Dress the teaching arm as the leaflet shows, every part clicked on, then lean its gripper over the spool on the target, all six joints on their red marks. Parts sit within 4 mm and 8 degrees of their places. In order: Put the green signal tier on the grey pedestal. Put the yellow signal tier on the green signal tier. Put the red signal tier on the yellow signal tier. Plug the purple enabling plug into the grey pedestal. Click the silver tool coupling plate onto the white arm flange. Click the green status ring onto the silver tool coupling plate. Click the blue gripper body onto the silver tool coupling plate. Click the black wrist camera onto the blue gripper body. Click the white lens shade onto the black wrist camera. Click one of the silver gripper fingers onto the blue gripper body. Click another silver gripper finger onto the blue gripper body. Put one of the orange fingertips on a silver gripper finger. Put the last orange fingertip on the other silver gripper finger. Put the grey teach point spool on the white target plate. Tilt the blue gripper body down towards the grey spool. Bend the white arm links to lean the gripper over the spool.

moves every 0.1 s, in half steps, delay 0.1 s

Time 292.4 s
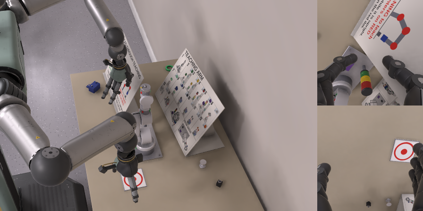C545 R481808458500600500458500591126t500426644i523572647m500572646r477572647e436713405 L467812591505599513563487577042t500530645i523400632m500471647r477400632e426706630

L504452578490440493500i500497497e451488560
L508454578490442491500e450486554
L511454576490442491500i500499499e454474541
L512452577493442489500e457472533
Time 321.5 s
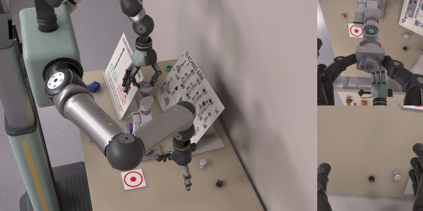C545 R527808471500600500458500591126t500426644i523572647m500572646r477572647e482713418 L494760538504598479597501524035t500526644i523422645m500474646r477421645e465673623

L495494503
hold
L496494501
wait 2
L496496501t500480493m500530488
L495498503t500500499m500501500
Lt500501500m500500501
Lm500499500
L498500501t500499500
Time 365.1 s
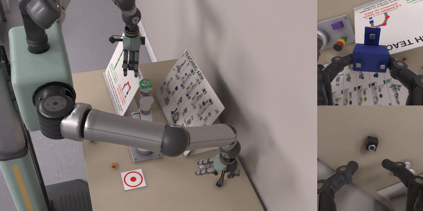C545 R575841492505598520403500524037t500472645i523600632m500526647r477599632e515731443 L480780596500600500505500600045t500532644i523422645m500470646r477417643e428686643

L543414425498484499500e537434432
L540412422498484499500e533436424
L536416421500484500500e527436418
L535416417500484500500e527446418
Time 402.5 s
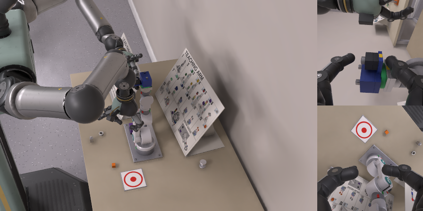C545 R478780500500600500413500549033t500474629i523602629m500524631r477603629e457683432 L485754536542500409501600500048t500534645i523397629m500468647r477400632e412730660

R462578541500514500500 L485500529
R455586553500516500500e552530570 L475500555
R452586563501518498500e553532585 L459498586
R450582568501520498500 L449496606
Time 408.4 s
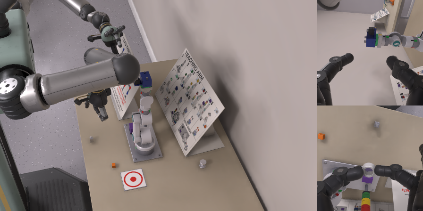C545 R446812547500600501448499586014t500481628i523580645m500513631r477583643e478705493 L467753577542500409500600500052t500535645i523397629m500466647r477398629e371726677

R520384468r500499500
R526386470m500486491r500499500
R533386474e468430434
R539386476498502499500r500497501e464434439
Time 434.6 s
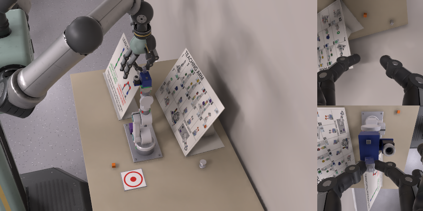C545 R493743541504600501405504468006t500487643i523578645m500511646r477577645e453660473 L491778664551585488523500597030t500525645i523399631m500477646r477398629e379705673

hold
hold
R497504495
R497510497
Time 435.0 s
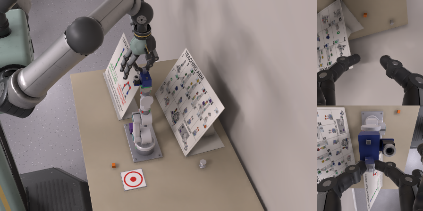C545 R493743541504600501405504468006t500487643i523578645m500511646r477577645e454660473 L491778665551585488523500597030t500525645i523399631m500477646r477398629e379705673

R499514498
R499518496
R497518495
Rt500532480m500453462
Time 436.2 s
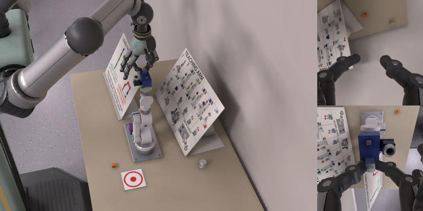C545 R493743541503600501405504468006t500487643i523578645m500511646r477577645e454661473 L491778665551585488523500597030t500525645i523399631m500477646r477398629e379705673

hold
hold
R499506498
R499512498
R499518496
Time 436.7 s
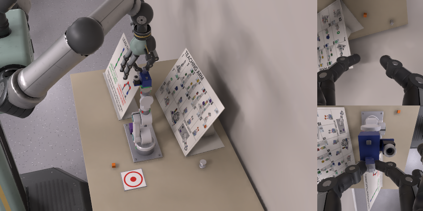C545 R493743541504600501405504468006t500487643i523578645m500511646r477577645e454661473 L491778665551585488523500597030t500525645i523399631m500477646r477398629e379705673

R499524496
R499524496
hold
hold
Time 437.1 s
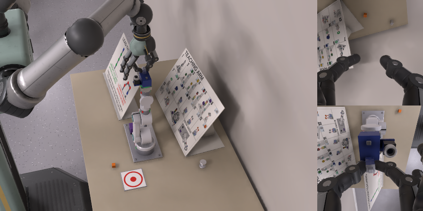C545 R493744541504600502405505468006t500487643i523578645m500511645r477577645e455661472 L491778664551585488523500597030t500525645i523399631m500477646r477398629e380705673

hold
R499514496
R499508496
R499502496e496496505
R497496495
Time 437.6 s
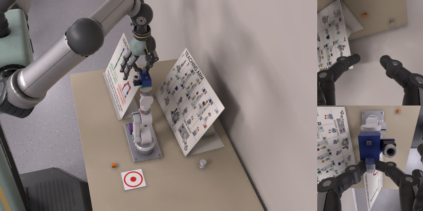C545 R493744541504600502405504468006t500488643i523578645m500512646r477577645e455661473 L491778665551585488523500597030t500525645i523399631m500477646r477398629e380705673

R497496495
hold
hold
hold
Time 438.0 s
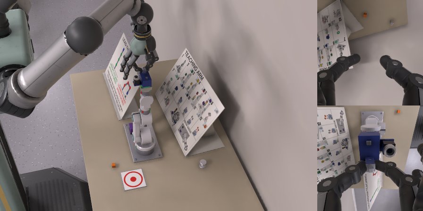C545 R493743541503600501405504468006t500487643i523578645m500512646r477577645e454660473 L491778665551585488523500597030t500525645i523399631m500477646r477398629e379705673

hold
R497498495
hold
hold
hold
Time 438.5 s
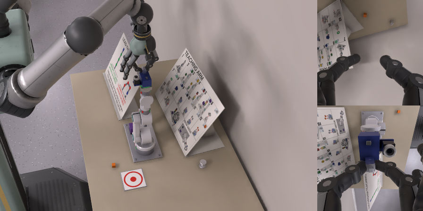C545 R493743541504600501405504468006t500487643i523578645m500511646r477577645e454660473 L491778665551585488523500597030t500525645i523399631m500477646r477398629e379705673

R497500495t500525486m500461474
Rt500509496m500485493
Rt500499500m500499500
Rm500501500
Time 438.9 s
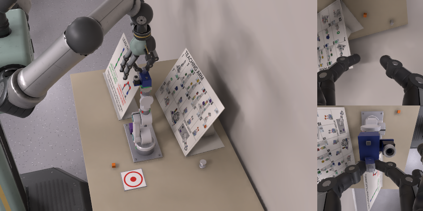C545 R493743541504600501405504468008t500486643i523578645m500512646r477577645e454660472 L491778665551585488523500597030t500525645i523399631m500477646r477398629e379705673

hold
Rt500500499
Rt500498500m500502500
Rt500497500m500503500
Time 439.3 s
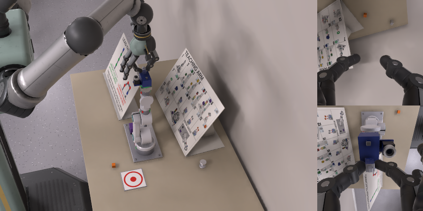C545 R493743541504600501405504468012t500484643i523578645m500514646r477577645e454660472 L491778665551585488523500597030t500525645i523399631m500477646r477398629e379705673

R499500498
R499500498
Ri500503499r500503499
R499496498t500499501i500513493m500502500r500514493
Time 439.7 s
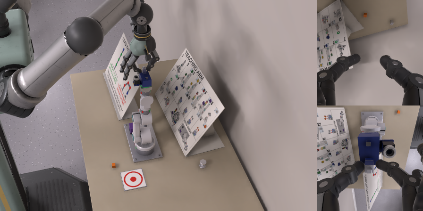C545 R493744541504600501405504468017t500482644i523578645m500516647r477578645e454660472 L491778664551585488523500597030t500525645i523399631m500477646r477398629e379705673

R499492498i500514492m500502500r500514492
Rt500498501i500514492r500512492
R499496498i500512492r500509494
Rt500501500i500511491m500498500r500512491
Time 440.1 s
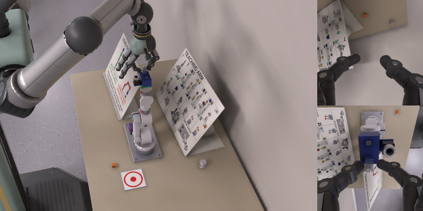C545 R493743541504600501405504468020t500481645i523594636m500518647r477592637e453660473 L491778665551585488523500597030t500525645i523399631m500477646r477398629e379705673

Rt500504500m500495500
hold
Rt500504500m500495500
Rt500504500m500495500
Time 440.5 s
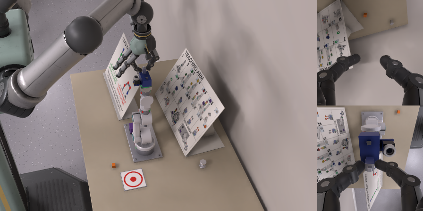C545 R493743541504600501405504468013t500483645i523602629m500514647r477602630e453660473 L491778665551585488523500597030t500525645i523399631m500477646r477398629e379705673

Rt500499500m500498500
Rt500512495i500499501m500480490r500499501
Rt500525486i500497503m500462475r500496503
Rt500535478i500495504m500453461r500493506
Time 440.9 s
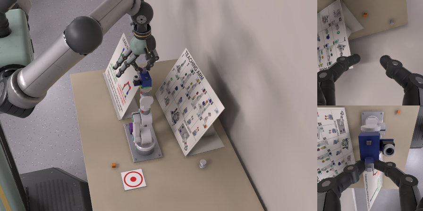C545 R493743541504600501405504468009t500485644i523602629m500511646r477602630e453660473 L491778665551585488523500597030t500525645i523399631m500477646r477398629e379705673

Rt500533479i500494505m500454463r500494505
Ri500494505r500494505
Ri500494505m500454462r500494505
Ri500493505r500494504
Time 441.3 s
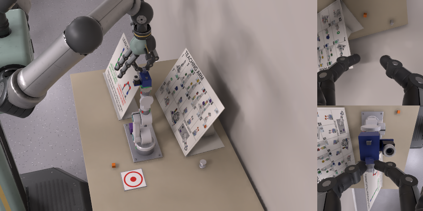C545 R493743541504600501405504468006t500487643i523596635m500511646r477595636e453660473 L491778665551585488523500597030t500525645i523399631m500477646r477398629e379705673

R499500498i500493504
R499508498i500493504r500496502
R499516498i500493504r500495503
R497520495i500493504r500494503
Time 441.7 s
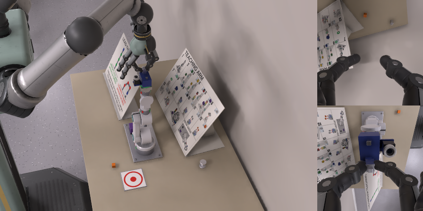C545 R493743541504600501405504468006t500487643i523587640m500511645r477588640e454660473 L491778665551585488523500597030t500525645i523399631m500477646r477398629e379705673

R497526495t500531481i500494503r500494503
R499526496i500494503
Ri500495502m500454464r500496502
Rr500496502
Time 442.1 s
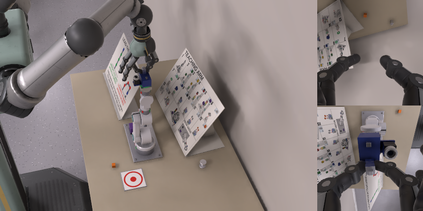C545 R493746541504600502405504468006t500487643i523580644m500511645r477582643e455661472 L491778665551585488523500597030t500525645i523399631m500477646r477398629e380705673

hold
R497512495
R497514495
R497516495
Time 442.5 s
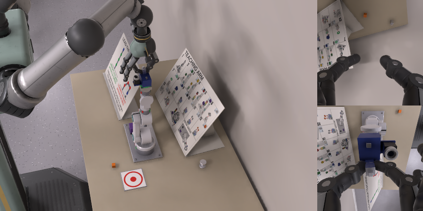C545 R493746541504600502405504468006t500487643i523577645m500511645r477579645e455662472 L491778664551585488523500597030t500525645i523399631m500477646r477398629e379705673

R497518495
hold
hold
R498512493
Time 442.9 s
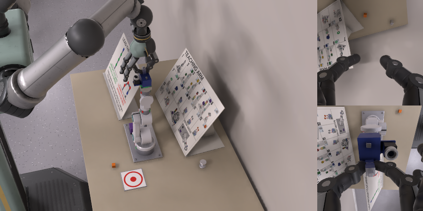C545 R493746541504600502405505468006t500487643i523577645m500511645r477579645e455662472 L491778665551585488523500597030t500525645i523399631m500477646r477398629e379705673

R498506493
R497500495
R497496495
R497496495
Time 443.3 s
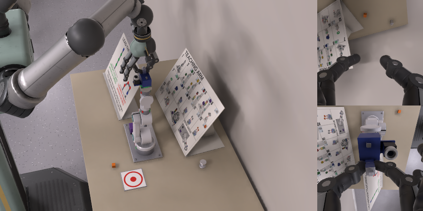C545 R493745541504600501405504468006t500487643i523577645m500511645r477579645e455661472 L491778665551585488523500597030t500525645i523399631m500477646r477398629e379705673

hold
hold
hold
R499500496t500525487m500462475r500499500
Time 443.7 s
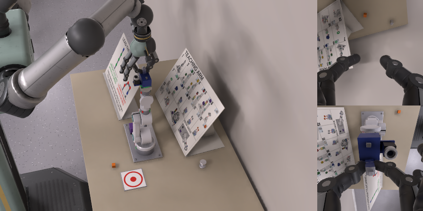C545 R493745541504600501405504468006t500487643i523577645m500511645r477579645e455661472 L491778665551585488523500597030t500525645i523399631m500477646r477398629e379705673

Rt500509497m500485494
Rt500499500m500499500r500501500
Rm500501500r500501500
Rt500500499
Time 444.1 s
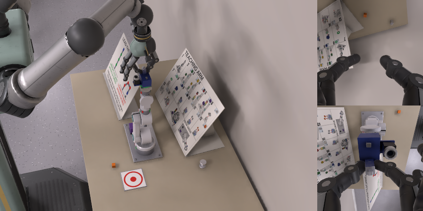C545 R493745541504600501405504468010t500485644i523577645m500512646r477579645e455661472 L491778665551585488523500597030t500525645i523399631m500477646r477398629e379705673

Rt500500499m500500499
R497500497t500497500i500503499m500503500r500503499
Rt500497500
Rt500497500m500503500r500502499
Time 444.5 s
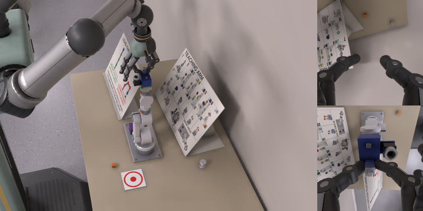C545 R493745541504600501405504468014t500483643i523579644m500515646r477581644e455661472 L491778664551585488523500597030t500525645i523399631m500477646r477398629e379705673

Rt500499500i500504498r500503498
R499498498t500499501i500512493m500502500r500510494
R499488498i500516490r500513492
R496480499t500499501i500516490m500502500r500513492
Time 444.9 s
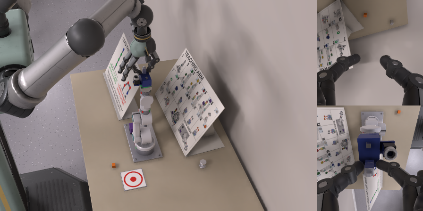C545 R493745541504600501405504468018t500481644i523587640m500517646r477587641e455661472 L491778664551585488523500597030t500525645i523399631m500477646r477398629e379705673

R496486499t500499501i500512492r500510492
Ri500507495m500501501r500507494
Rr500507494
Rt500501500i500502498m500499500r500506494
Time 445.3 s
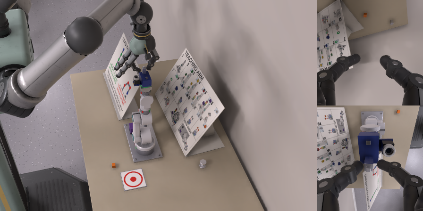C545 R493743541504600501405504468021t500480645i523601631m500519646r477597634e454660473 L491778665551585488523500597030t500525645i523399631m500477646r477398629e379705673

R499498498t500505500m500496500
Rm500495500r500502498
Rt500505500m500495500
Rt500505500m500495500
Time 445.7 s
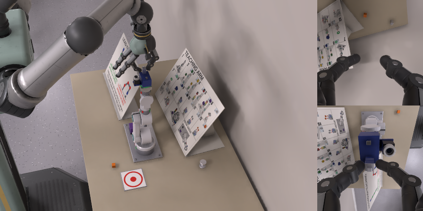C545 R493743541504600501405504468014t500483645i523603629m500515647r477602629e454660473 L491778665551585488523500597030t500525645i523399631m500477646r477398629e379705673

Rt500502500m500495500
Rt500506498i500499501m500490496
Rt500519490i500495504m500471483r500495504
Rt500531481i500494505m500456467r500494505
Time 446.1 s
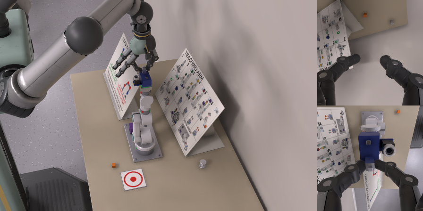C545 R493743541504600501405504468009t500485645i523602629m500512647r477602629e454660473 L491778665551585488523500597030t500525645i523399631m500477646r477398629e379705673

Rt500535477i500494505m500453462r500494505
Ri500494505r500494505
Rt500533479i500494505r500494505
Ri500493505m500453462r500493505
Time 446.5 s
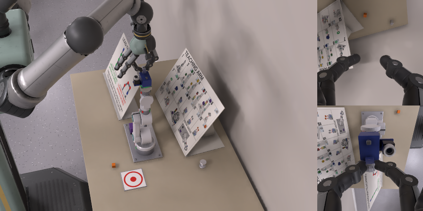C545 R493743541504600501405504468006t500487644i523595635m500512646r477595635e454660473 L491778665551585488523500597030t500525645i523399631m500477646r477398629e379705673

Ri500493504r500493504
Ri500496503r500494504
Ri500495503r500494504
R499508498i500495503r500493504
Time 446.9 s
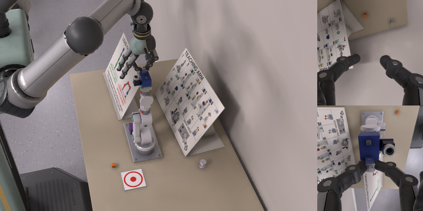C545 R493743541504600501405504468006t500487644i523589640m500512646r477588640e454660473 L491778665551585488523500597030t500525645i523399631m500477646r477398629e379705673

R499516498i500498501r500497502
R497520495i500498501
R497528495i500498501r500499500
Rr500500499
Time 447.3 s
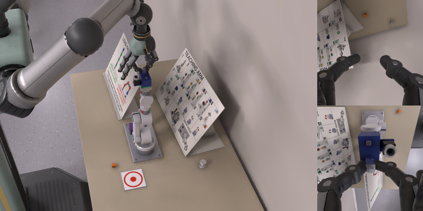C545 R493744541504600502405505468006t500488643i523585642m500512645r477584643e454661472 L491778664552585488523500597030t500525645i523399631m500477646r477398629e379705673

hold
R499514496i500498501r500498501
Rr500495502
hold
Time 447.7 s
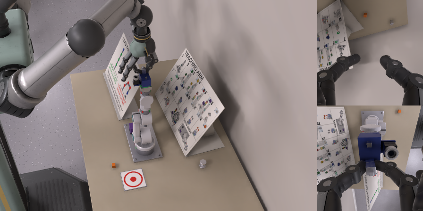C545 R493746541504600502405504468006t500488643i523582643m500511645r477582643e455662472 L491778664551585488523500597030t500525645i523399631m500477646r477398629e380705673

R499516496
R500518494
R500518494
hold
hold
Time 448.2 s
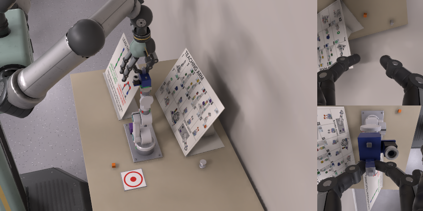C545 R493746541504600502405504468006t500488643i523582644m500511645r477578645e455662472 L491778665551585488523500597030t500525645i523399631m500477646r477398629e380705673

R500512494
R500506494
R499500496
R499494496
hold
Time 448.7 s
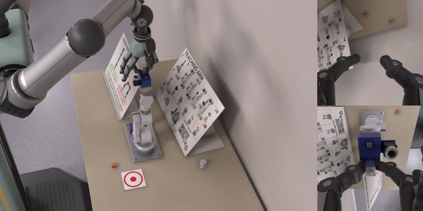C545 R493746541503600501405504468006t500487643i523582644m500511645r477578645e455662473 L491778665551585488523500597030t500525645i523399631m500477646r477398629e380705673

hold
Rt500526486i500499500m500462475
R499498496t500509496m500485494
Rt500499500i500501500m500500501
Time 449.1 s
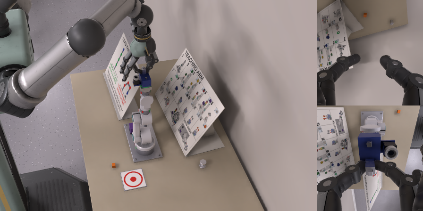C545 R493745541503600501405504468007t500487644i523581644m500511646r477578645e455662473 L491778665551585488523500597030t500525645i523399631m500477646r477398629e379705673

Ri500501500m500501500
hold
R497498497t500500499m500500499
R497478497t500498499m500502499
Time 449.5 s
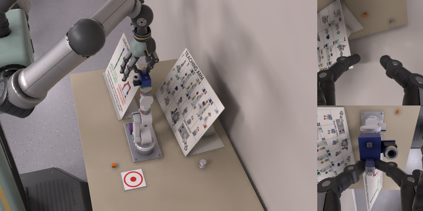C545 R493745541504600501405504468012t500485644i523582644m500514646r477578645e455662472 L491778665551585488523500597030t500525645i523399631m500477646r477398629e379705673

R497460489t500496499m500503499e480482502
R502474452500504500500e482488469
R506506412500508500500t500498500i500506497m500503500r500507497e495506434
R505542395501510502500t500498501i500511493m500502501r500516491e506524418
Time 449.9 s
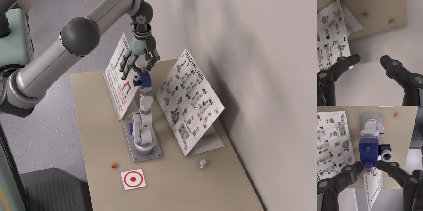C545 R493740534504600501405504470017t500481643i523582644m500517645r477578645e452659469 L491778665551585487523500597030t500525645i523399631m500477646r477398629e379705673

R502568398499510502500t500496501i500514490m500504501r500516491
R496584411499512502500t500494501i500509493m500506501r500515490
R490590424499512502500i500508494r500511492
R482598434499512502500t500496501r500508494
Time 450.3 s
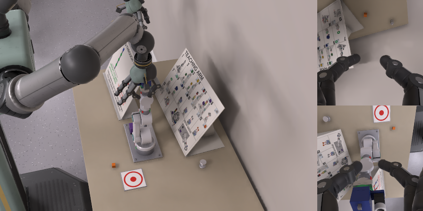C545 R494756513502600501402503478026t500478644i523592638m500521646r477596635e454666451 L491778664551585488523500597030t500525645i523399631m500477646r477398629e379705673

R478604443499514502500i500506495
R473608452499514502500m500501500r500502498e529570459
R469610463500512500500i500504497e531572468
R466614473500512500500i500504496r500501499e534580479
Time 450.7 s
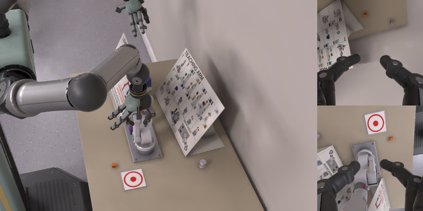C545 R489779502501600501401501488031t500475645i523595635m500523647r477601630e458680438 L491778664551585488523500597030t500525645i523399631m500477646r477398629e379705673

R463608483499512502500r500503497e531576487
R466592488499510502500i500504497e526574489
R472574489500506500500r500503497e519562491
R480552492
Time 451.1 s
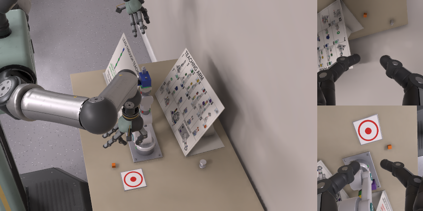C545 R482802499500600500400500496031t500475645i523597634m500524647r477601631e464696434 L491778664551585488523500597030t500525645i523399631m500477646r477398629e379705673

R485534493500502500500i500504496
R493516496i500504496
hold
hold
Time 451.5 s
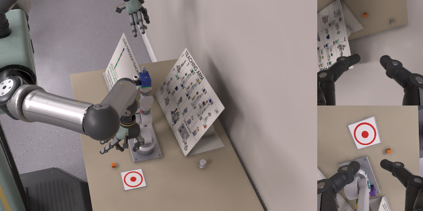C545 R480808498500600500400500497031t500475645i523598633m500524647r477601631e466702434 L491778664551585488523500597030t500525645i523399631m500477646r477398629e379705673

hold
hold
hold
R498498501
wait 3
B503500500
